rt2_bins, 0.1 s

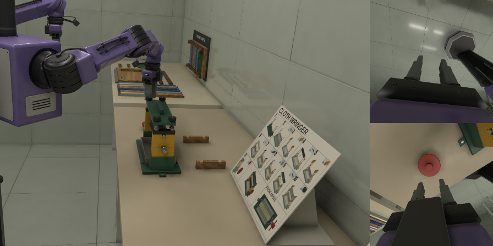R 642 -122 154, 0 1 -100, -97 -26 -1, 40. L 480 300 302, 0 0 -100, -68 -74 0, 43. Base. Camera -672 -1145 605, 80 51 -32, 56 -83 8

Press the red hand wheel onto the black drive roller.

0 129 127 126 128 128 128 146 128 128 128 128 128 128 138 128 128 128
